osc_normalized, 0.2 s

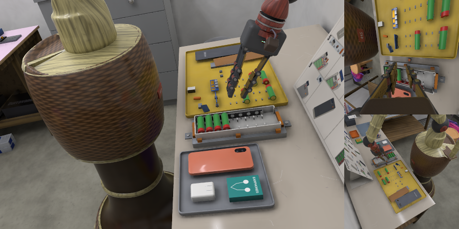R 447 -109 857, -44 -5 -90, 89 7 -44, 27. Camera 435 -823 1314, -20 79 -58, 98 11 -19

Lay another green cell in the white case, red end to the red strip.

[0.155, 0.324, -0.015, 0.024, -0.222, 0.003, 0.59]
